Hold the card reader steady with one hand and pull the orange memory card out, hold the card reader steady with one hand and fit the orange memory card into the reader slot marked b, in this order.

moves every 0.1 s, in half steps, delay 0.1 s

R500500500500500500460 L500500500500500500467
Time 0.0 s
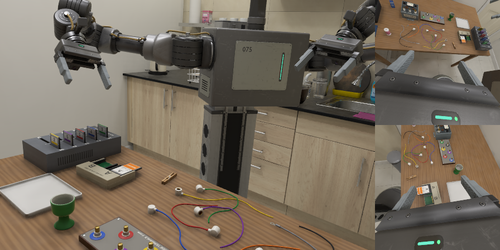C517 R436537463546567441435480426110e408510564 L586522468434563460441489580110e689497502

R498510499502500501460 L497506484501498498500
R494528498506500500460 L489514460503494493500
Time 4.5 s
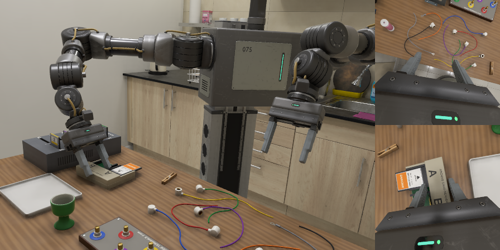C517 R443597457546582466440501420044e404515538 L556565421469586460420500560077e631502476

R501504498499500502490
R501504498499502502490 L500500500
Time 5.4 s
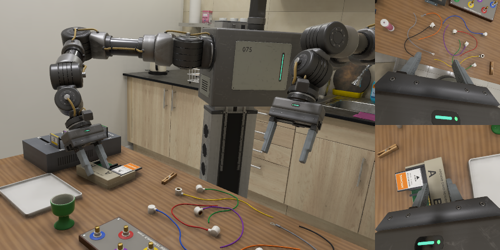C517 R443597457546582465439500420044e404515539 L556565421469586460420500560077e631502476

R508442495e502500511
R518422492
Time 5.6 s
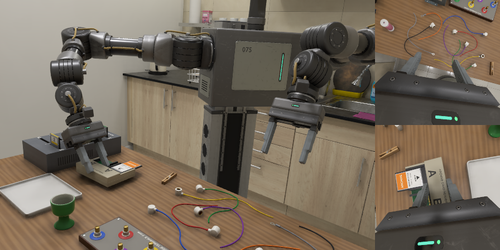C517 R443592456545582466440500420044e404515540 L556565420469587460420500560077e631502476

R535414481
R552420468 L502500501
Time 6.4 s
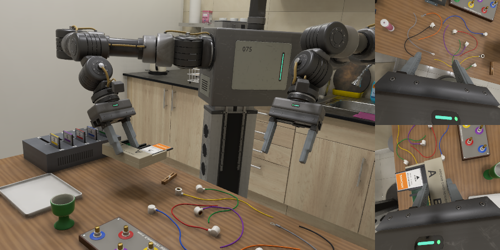C517 R470575440545582465440500420044e406515516 L556565421469586460420500560077e631502476

R593498445
R591498444
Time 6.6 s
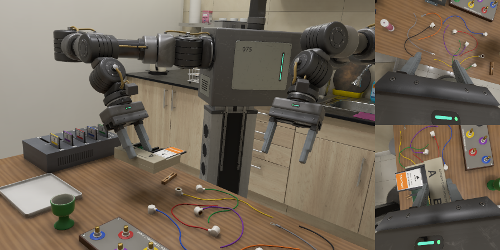C517 R479575434545582465440500420044e409516506 L556565420469586460420500560077e631502476

R591498444
R591496444
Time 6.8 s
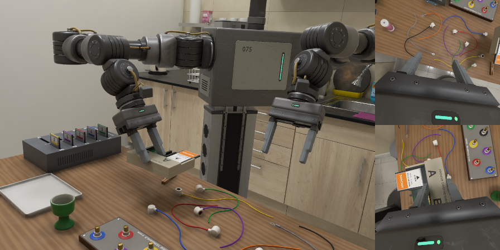C517 R488575428546582465440500420044e413517496 L556565420469586460420500560077e632502476

R593496445e553498404
R590498446
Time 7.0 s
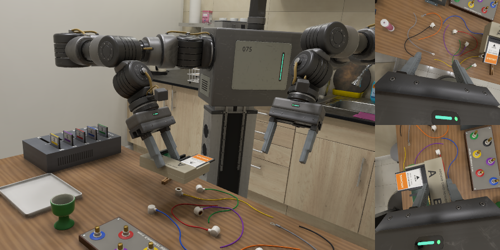C517 R497575423546582466440500420044e419517486 L556565420469586460420500560077e632502476

R591496444
R591498444
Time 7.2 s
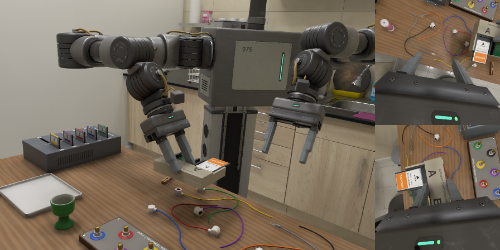C517 R506575417546582466440500420044e425517477 L556565420469586460420500560077e632502476

R593498445
R590498446
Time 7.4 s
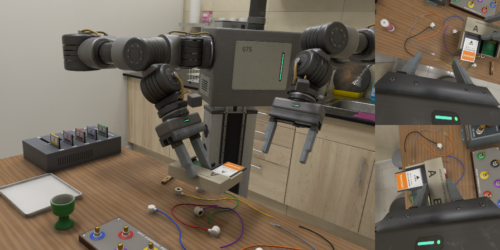C517 R515575412545582466440500420044e433517469 L556565420469586460420500560077e631502476

R583496450
R572496456
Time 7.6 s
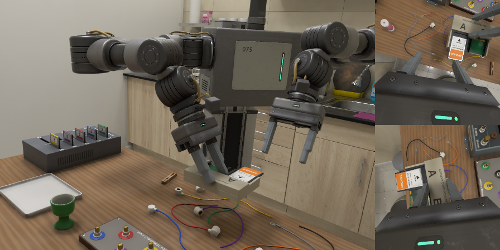C517 R524575406546582466440500420044e441517462 L556565420469586460420500560077e631502476

R552496468
R536496479
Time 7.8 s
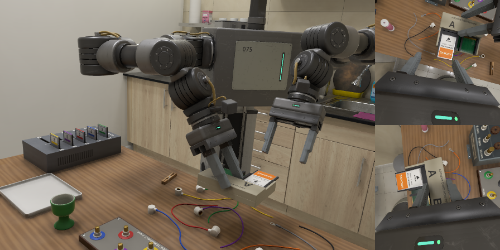C517 R530575403545582466440500420044e446518458 L556565420469586460420500560077e631502476

R517496489
R508498496
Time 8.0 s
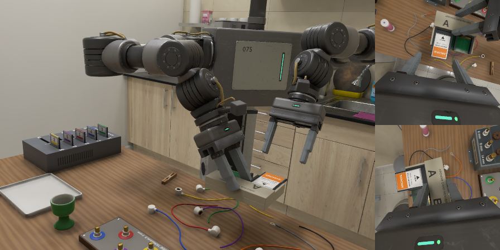C517 R532575401545582465440500420044e448518457 L556565420469586460420500560077e632502476

hold
hold
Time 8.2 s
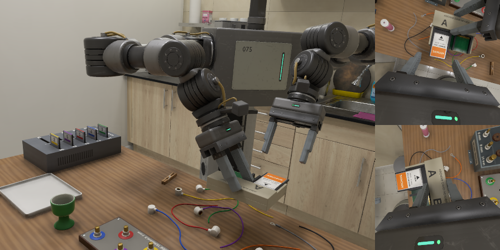C517 R533575401546582465440500420044e449518457 L556565420469586460420500560077e632502476

hold
L496508499
L494516493
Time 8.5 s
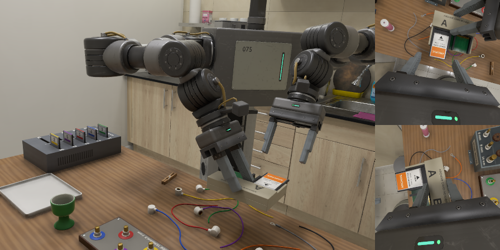C517 R533575401546582465440500420044e449518457 L556566420469586460420500560077e631502476

L491528490
L488534485
